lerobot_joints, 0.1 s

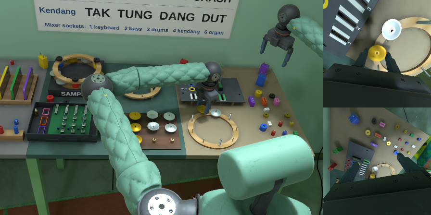R joints 109 30 -93 73 -77 100 -94, 922 -173 281, 0 0 -100, -68 -73 0, 110. L joints 97 36 -97 100 94 -86 10, 792 99 43, 0 0 -100, -81 -59 0, 49. Torso joints 517. Base. Camera -487 271 1166, 74 1 -67, 10 -99 10
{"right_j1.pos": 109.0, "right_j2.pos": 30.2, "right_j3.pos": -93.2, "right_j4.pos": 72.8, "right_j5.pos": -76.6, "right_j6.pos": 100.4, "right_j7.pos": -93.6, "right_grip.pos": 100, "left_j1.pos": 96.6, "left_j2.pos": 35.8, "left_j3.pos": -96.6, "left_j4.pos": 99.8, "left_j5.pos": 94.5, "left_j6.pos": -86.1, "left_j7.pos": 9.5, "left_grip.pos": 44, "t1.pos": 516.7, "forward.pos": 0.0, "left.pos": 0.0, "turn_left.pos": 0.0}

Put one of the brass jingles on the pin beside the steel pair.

{"right_j1.pos": 109.0, "right_j2.pos": 30.2, "right_j3.pos": -93.2, "right_j4.pos": 72.8, "right_j5.pos": -76.6, "right_j6.pos": 100.4, "right_j7.pos": -93.6, "right_grip.pos": 100, "left_j1.pos": 96.5, "left_j2.pos": 35.9, "left_j3.pos": -96.6, "left_j4.pos": 99.7, "left_j5.pos": 94.4, "left_j6.pos": -86.0, "left_j7.pos": 9.4, "left_grip.pos": 39, "t1.pos": 516.7, "forward.pos": 0.0, "left.pos": 0.0, "turn_left.pos": 0.0}
